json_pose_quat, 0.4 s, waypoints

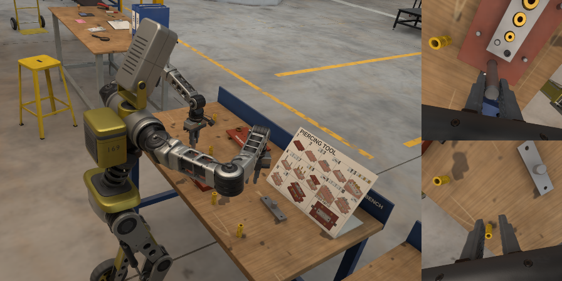R 375 -360 191, 0 0 -100, 87 -50 0, 22. L 389 73 120, 0 0 -100, -97 -24 0, 20. Base. Camera -464 -1156 1032, 53 68 -51, 82 -56 10
{"right": {"position": [0.375, -0.360, 0.191], "rotation": [0.001, -0.865, -0.502, 0.000], "gripper": 0.022}, "left": {"position": [0.389, 0.073, 0.120], "rotation": [0.002, -0.787, 0.617, -0.002], "gripper": 0.020}, "base": [0.000, 0.000, 0.000]}

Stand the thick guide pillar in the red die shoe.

{"left": {"position": [0.389, 0.073, 0.113], "gripper": 0.000}}
